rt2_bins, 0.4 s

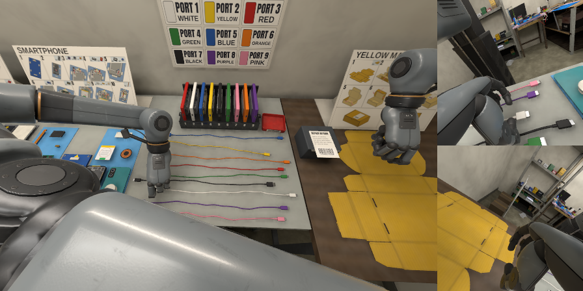R 485 -346 166, 3 -9 -100, -98 -21 -1, 13, tips 17 26 108, 26 67 109, 6 44 75, -13 40 67. L 225 277 36, -14 17 -97, 85 52 -3, 13, tips 17 -26 108, 26 -67 109, 6 -44 75, -13 -40 67. Base. Head 18 58. Camera 116 22 571, 51 17 -84, 31 -95 0

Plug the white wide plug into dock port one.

0 128 128 128 128 128 128 220 128 128 128 128 128 128 128 128 128 128 128 128 126 128 122 128 128 128 231 128 126 127 128 129 128 128 128 127 128 128 128 128 128 128 128 128
